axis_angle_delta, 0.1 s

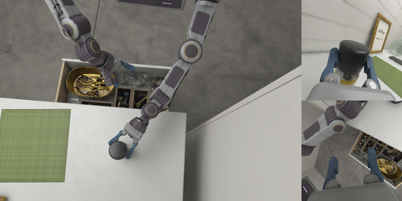R 418 -47 225, 8 53 -84, 70 -63 -33, 72. L 679 -17 183, 88 -47 10, -48 -88 0, 64. Base. Camera 682 94 973, -24 -4 -97, -14 99 0

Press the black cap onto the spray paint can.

right position: 0.0 0.0 0.0; rotation: -0.54 -0.69 -0.49 0.1
left position: 0.0 0.0 -0.7; rotation: 0.08 0.51 0.86 0.1; gripper: 5.2
base: 0.0 0.0 0.0
